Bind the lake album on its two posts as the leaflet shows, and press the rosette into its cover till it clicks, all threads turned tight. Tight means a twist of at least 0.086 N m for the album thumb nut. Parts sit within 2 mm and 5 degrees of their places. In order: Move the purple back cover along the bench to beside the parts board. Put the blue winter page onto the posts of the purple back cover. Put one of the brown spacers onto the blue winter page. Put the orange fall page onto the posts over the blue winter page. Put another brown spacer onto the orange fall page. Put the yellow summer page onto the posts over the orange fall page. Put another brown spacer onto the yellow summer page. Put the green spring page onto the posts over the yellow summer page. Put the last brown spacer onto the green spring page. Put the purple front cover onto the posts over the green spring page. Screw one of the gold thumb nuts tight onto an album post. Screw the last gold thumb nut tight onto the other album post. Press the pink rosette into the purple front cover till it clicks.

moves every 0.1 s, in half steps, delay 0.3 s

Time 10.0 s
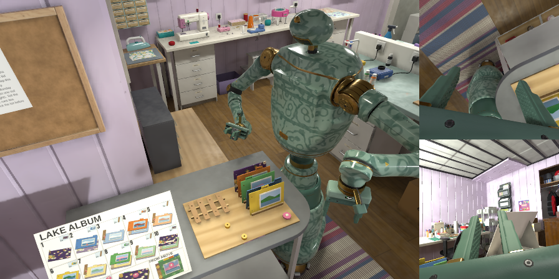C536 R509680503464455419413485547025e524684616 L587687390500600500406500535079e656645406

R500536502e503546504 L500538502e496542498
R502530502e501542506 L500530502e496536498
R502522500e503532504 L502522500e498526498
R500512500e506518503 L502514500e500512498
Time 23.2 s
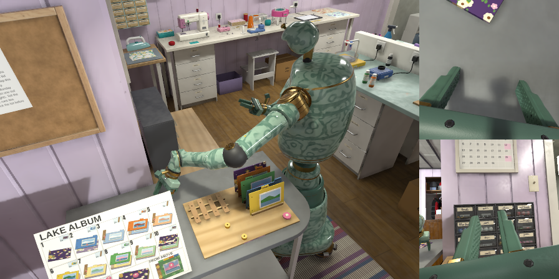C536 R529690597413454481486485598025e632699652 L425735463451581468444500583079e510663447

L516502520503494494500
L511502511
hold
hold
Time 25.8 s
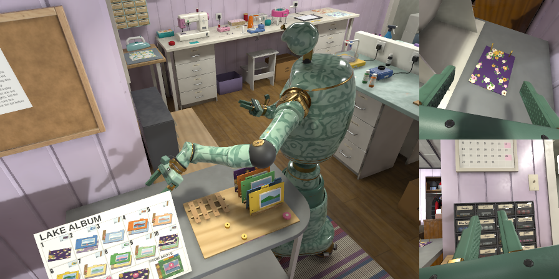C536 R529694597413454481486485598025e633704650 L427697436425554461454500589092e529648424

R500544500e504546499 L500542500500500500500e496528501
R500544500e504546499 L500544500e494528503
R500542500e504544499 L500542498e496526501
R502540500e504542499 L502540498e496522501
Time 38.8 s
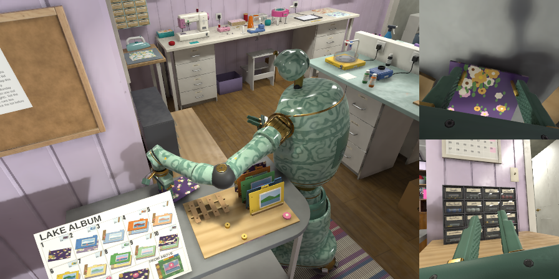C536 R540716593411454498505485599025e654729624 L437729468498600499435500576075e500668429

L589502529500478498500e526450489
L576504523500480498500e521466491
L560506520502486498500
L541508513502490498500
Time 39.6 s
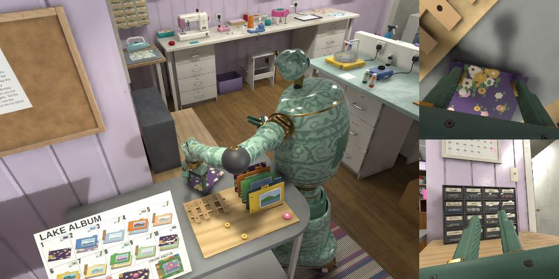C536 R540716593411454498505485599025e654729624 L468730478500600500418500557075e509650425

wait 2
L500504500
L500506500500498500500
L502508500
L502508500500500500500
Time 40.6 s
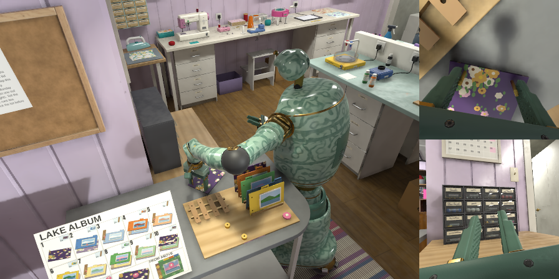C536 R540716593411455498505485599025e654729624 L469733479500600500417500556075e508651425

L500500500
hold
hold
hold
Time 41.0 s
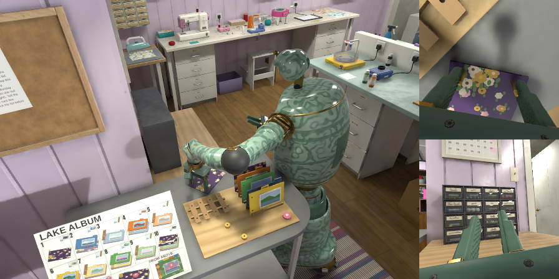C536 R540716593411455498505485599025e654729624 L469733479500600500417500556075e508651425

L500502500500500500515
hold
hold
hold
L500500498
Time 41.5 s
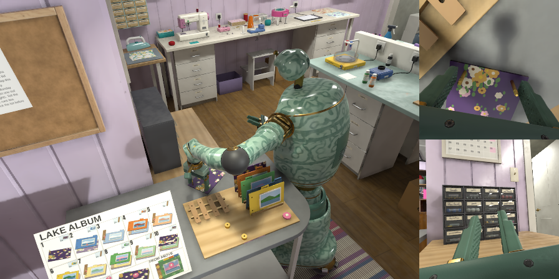C536 R540716593411455498505485599025e654729624 L469733479500600500417500556090e508651425

L502486498
L502472500500502500500
L503462504500506500500
L505462509502514498493
L510470515502524498500
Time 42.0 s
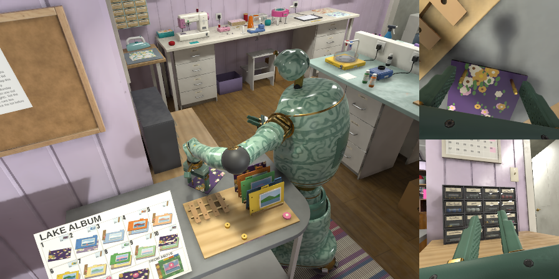C536 R540716593411455498505485599025e654729624 L469730479500600500418500557090e509649425

L513480522502534496494
L517488526503542494500
L521494529503546494494
L520498531504548497500
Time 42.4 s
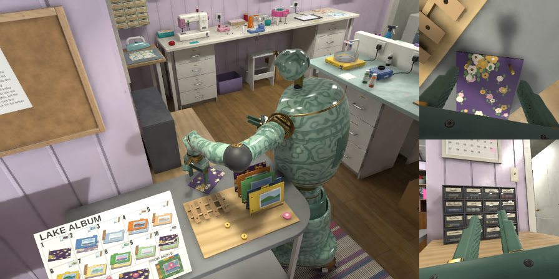C536 R540716593411454498505485599025e654729624 L471723482501600501428500569076e510648425

L520498531504548497493
L520496531503548494500
L519496528503544494497
L515498524502538496500
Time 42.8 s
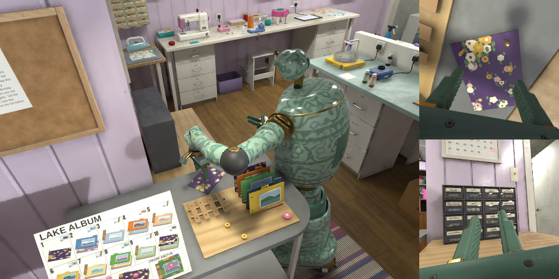C536 R540716593411455498505485599025e654729624 L475721489505600502457500590063e507653426

L514500518502530498500
L509502509502518498500
L504502502
hold
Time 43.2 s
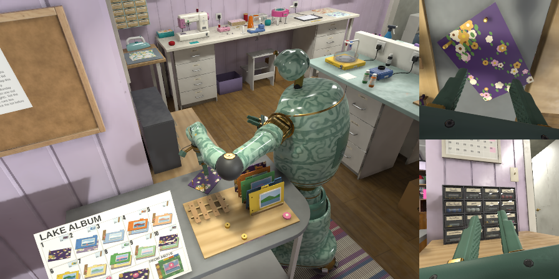C536 R540716593411455498505485599025e654729624 L478720494509600501484500599060e503661427

hold
R500498500 L500496500
R502486498e503486494 L500484500e502490498
R502468498e505470491 L502470498e502480496
R502454498e505460491 L502456496500500502500e502478496
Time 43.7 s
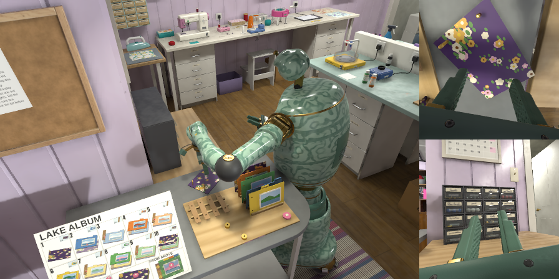C536 R540716593411455498505485599025e654729624 L478720494509600502487500599060e503661428

R502448498500500500500e507460491 L502448498e502484498
R502454500e505460493 L500454500e500492500
R500462500e503460494 L500462500e500496500
R500464500e503460494 L500462500e500492502
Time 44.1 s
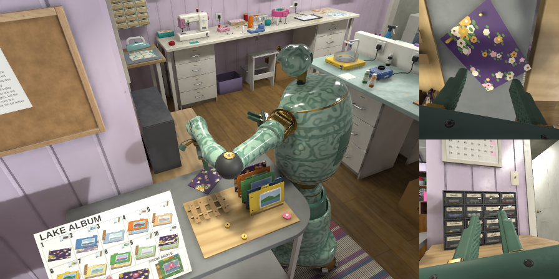C536 R541707593411454498505485599025e656722622 L479710494508600502487499599060e503657427

R500462500e503460492 L500462500e500486504
R502462500e503460492 L502464500e501482504
R500462500e503458494 L500462500e501478504
R500468500e501458494 L500466500e501472504
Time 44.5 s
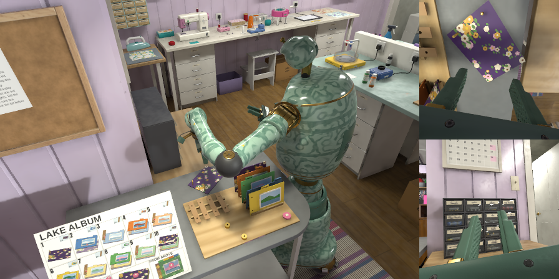C536 R540699593411454498505485599025e656715621 L478702494508600502486499599060e503656427

R500478502e501462494 L500478500e502472502
Re500480496 L500492500500500500500e500482502
Le500496502
hold
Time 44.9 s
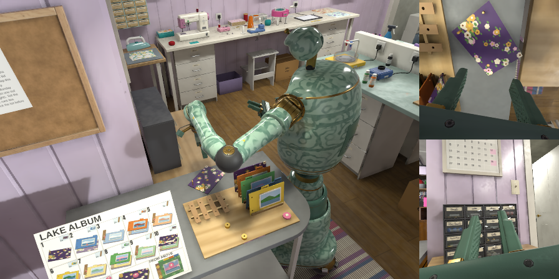C536 R540690593411454498505485599025e657704619 L478694494508600502486500599060e503650428

L500500500500500500500
hold
hold
B501499506
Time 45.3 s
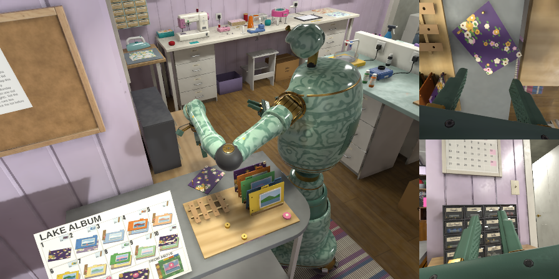C536 R540691593411454498505485599025e656704619 L478694494509600502486500599060e503650429

B502497516
B503495528
B505493539
B506491549
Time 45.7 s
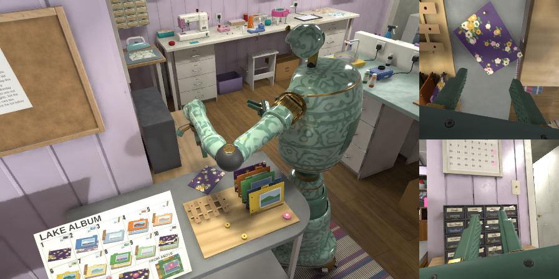C536 R539690593411454496503485599025e654704621 L479694492509600502484500599060e505650427

B507490558
B508489566
B509487572
B510486576
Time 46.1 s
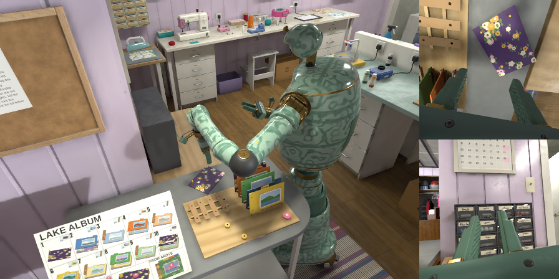C536 R529690586413454483489485598025e640704630 L484694479509600503471500596060e519650418

B511486579
B511486580
B510487578
B509487576
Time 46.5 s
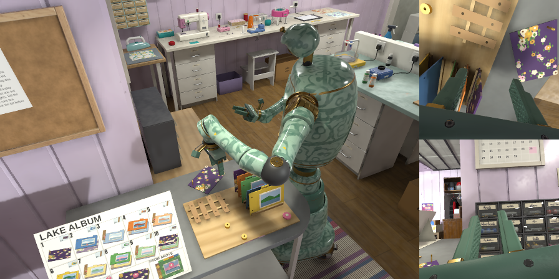C536 R518690576418454467470485594025e622704638 L494694461508600505453500588060e537650409

B509487571
B509488565
B507490557
B506492547
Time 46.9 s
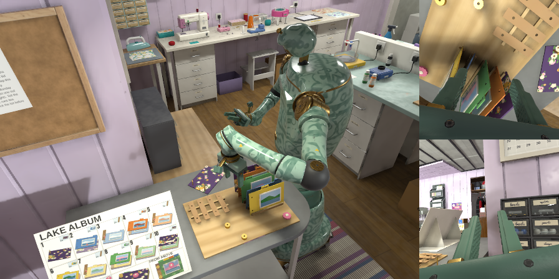C536 R507690558429454447447485584025e587704646 L512694442506600507432499573060e571650402

B505494537
B503495526
B501497514
hold
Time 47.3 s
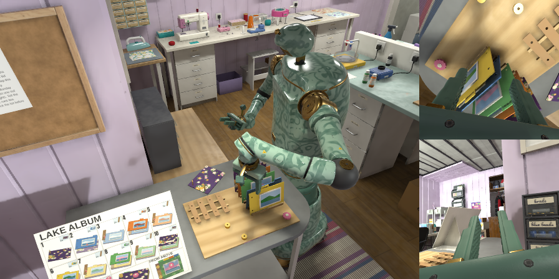C536 R502690547437454437436485575025e569704645 L525694433505600507422500563060e588650402

hold
hold
R500502500
hold
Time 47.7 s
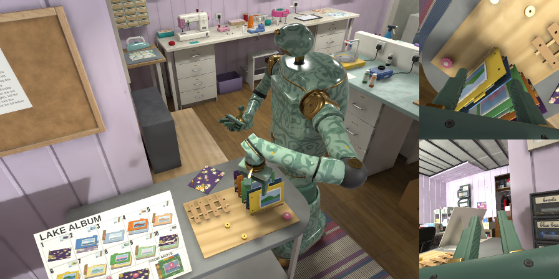C536 R501690545439454436434485574025e566704645 L527694431505600507421500561060e591650402

hold
R500510498 L499496510502514500493
R502518496 L497490522504528500482
R502518498 L494486530506540501500
R500514498 L496486534506548499488
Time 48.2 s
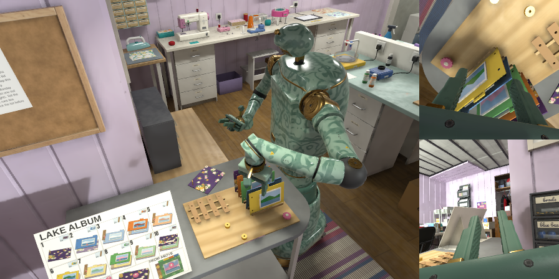C536 R501690545439454436434485574025e566704645 L527694432505600507421500562060e591651402

R500512498 L496488536506550499500
R500512498 L494496532508544501500
R500512498 L497512526506534501500
R502512498 L500528516504522500500
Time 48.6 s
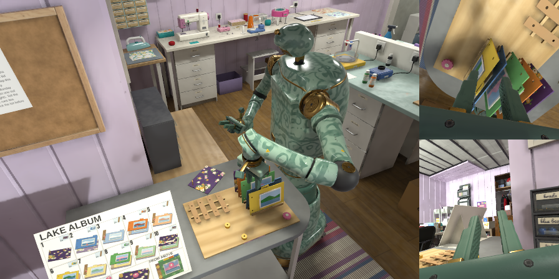C536 R502694545439454436434485574025e566705644 L526691438508599509444497583030e584656404

R502516496 L501538508502512500500
R502518496 L500538502500504500497
R500512498 L500526500500500500500
hold
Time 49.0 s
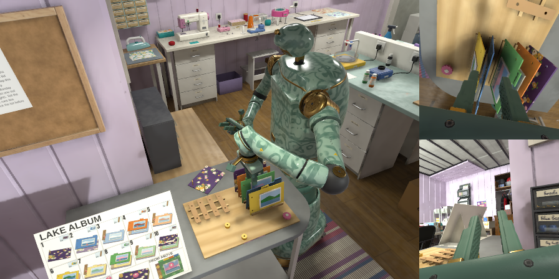C536 R502696544439454436434485574025e566705643 L525694443510599511464493593030e582660405

hold
hold
hold
hold
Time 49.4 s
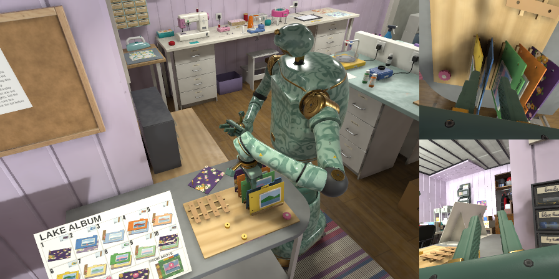C536 R502698544439454436434485574025e566706643 L525698443511599511465493593027e582662406

L500508502500500500495
L500518504498500500485
L501526506
L501528508498500498500
L501528508496500498500
L501528508494500499500
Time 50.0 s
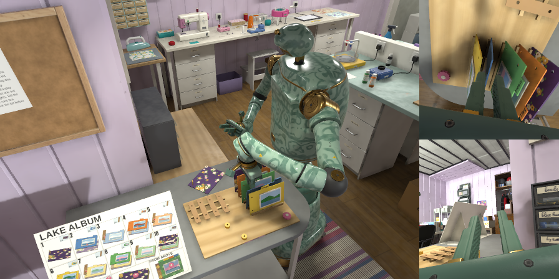C536 R502698544439454436434485574025e566705643 L525700443511599510465494593012e582664406

L501528508492500499500
L501526508492500497500
L503522506494500497500
L502518502496500500500
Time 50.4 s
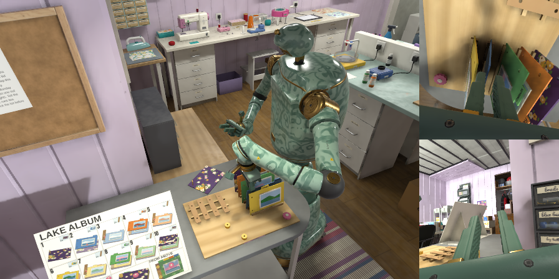C536 R502698544439454436434485574025e566705643 L525706445512599507464498593012e580667408

L502514500
L502510500500500500488
L502506498
hold
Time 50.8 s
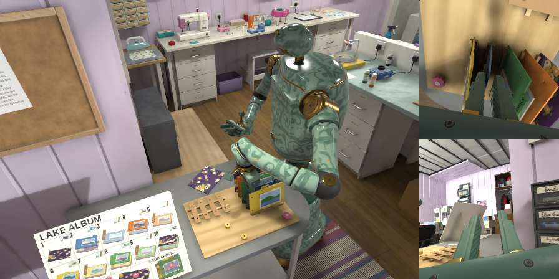C536 R502698544439454436434485574025e566705643 L525710446514599504464502593012e579669409

L502502498
hold
hold
hold
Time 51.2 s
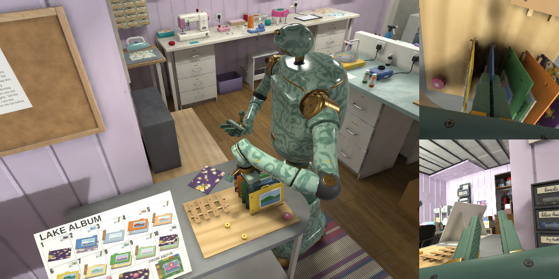C536 R502698544439454436434485574025e566705643 L525711446514599504464502593002e580669408

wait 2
R500498498 L500486500
R501494494 L500468500
R501494494 L502448498
R501498494 L502432498502500500500
R501500494 L500416498506500501500
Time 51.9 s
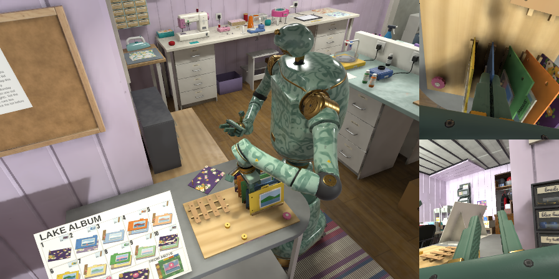C536 R502697543439454436434485574025e566706642 L525708446513599504464501593002e579667408

R501502492 L500408498508500501500e496432485
R501502492 L500406500506498503500e498428488
R503502492 L495412505506494503500e493436493
R503502490 L483430520506488503500e478452501
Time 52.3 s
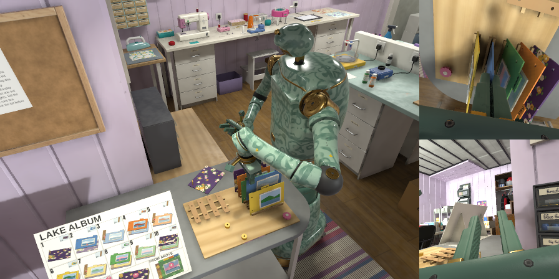C536 R502696542439454436434485574025e566706642 L525695446513599505465500593002e578659406

R501504490 L471452537506482503500e467466506
R499502490 L459474555503474504500
R501502490 L449490568503470506500
R501502490 L444498576503466506500
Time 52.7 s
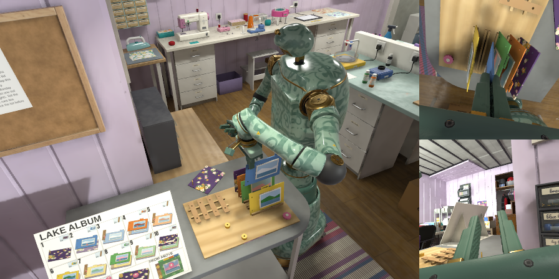C536 R502696540439454436434485574025e566707639 L523675448509599511459494591002e573644405

R501504490 L442500576503464506500
R501504490 L442500577503464506500
R501502490 L442502577503464506500
R501504490 L442502577503464508500
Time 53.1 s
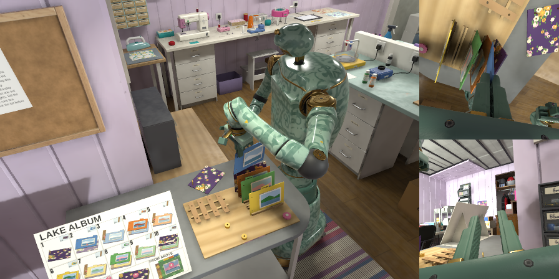C536 R502696538439454436434485574025e565708638 L512673463503599514439491579002e559644411

R501506490 L442500577503464508500
R501506492502500500500 L444500576503464506500
R501506492 L447502572503466506500
R501508490 L454502561503472506500
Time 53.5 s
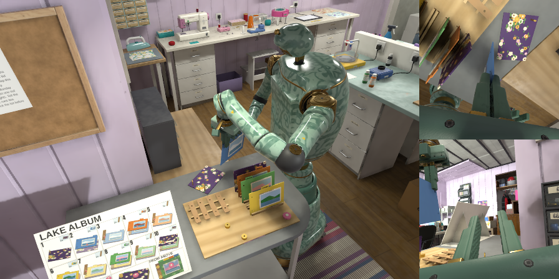C536 R502697535439454436434485574025e565709636 L499672479495599516421486560002e545644420

R503510488 L464502548503478506500
R503506492 L478502528501486504500
L493502509
R500502500
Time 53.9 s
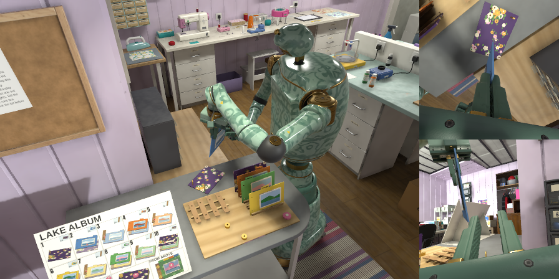C536 R503698533439455435434485574025e565710634 L488672493487598515410482540002e535642430

hold
hold
hold
R495500495502488500500
